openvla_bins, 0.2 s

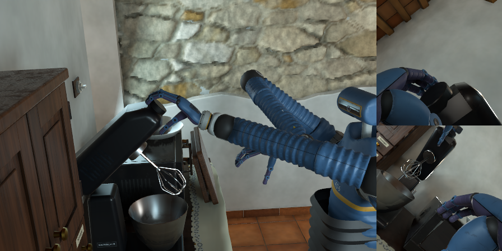R 253 188 1641, -60 77 22, -80 -56 -21, 116, tips 15 -27 139, 23 110 143, 6 111 142, -11 111 138. L -106 -31 1380, -93 27 26, 34 89 31, 103, tips 15 17 141, 24 -102 142, 6 -100 142, -10 -100 137. Camera 932, -5 -95 -32

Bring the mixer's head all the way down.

130 127 131 128 128 128 255 128 128 128 128 128 128 128 128 128 128 128 128 154 152 137 127 124 143 217 128 128 128 128 129 128 128 129 128 128 128 128
